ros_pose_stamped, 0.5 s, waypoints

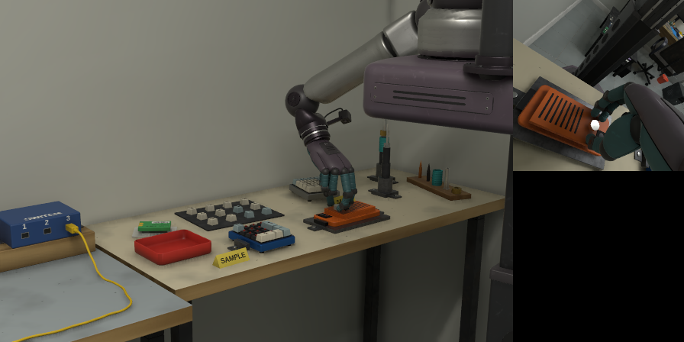R 422 -201 867, 0 0 -100, -95 30 0, 26, tips 15 27 124, 24 68 125, 6 68 125, -10 41 61, -21 40 55. Base. Camera -442 1091 1311, 63 -74 -24, -76 -65 0
pose: {position: {x: 0.4223, y: -0.2011, z: 0.8668}, orientation: {x: -0.593, y: 0.806, z: 0.000, w: 0.002}}
gripper: {position: 0.0260}
thumb: {thumb_x: 0.0149, thumb_y: 0.0269, thumb_z: 0.1240}
index: {index_x: 0.0238, index_y: 0.0677, index_z: 0.1250}
middle: {middle_x: 0.0059, middle_y: 0.0682, middle_z: 0.1253}
ring: {ring_x: -0.0096, ring_y: 0.0405, ring_z: 0.0609}
little: {little_x: -0.0215, little_y: 0.0404, little_z: 0.0550}
base: {forward: 0.0000, left: 0.0000, turn_left: 0.000}

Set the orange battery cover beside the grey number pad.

pose: {position: {x: 0.4222, y: -0.2024, z: 0.8785}, orientation: {x: -0.395, y: 0.919, z: 0.001, w: 0.001}}
gripper: {position: 0.0670}
thumb: {thumb_x: 0.0148, thumb_y: 0.0057, thumb_z: 0.1240}
index: {index_x: 0.0236, index_y: 0.0878, index_z: 0.1250}
middle: {middle_x: 0.0059, middle_y: 0.0882, middle_z: 0.1253}
ring: {ring_x: -0.0095, ring_y: 0.0404, ring_z: 0.0641}
little: {little_x: -0.0215, little_y: 0.0394, little_z: 0.0590}
base: {forward: 0.0000, left: 0.0001, turn_left: 0.000}
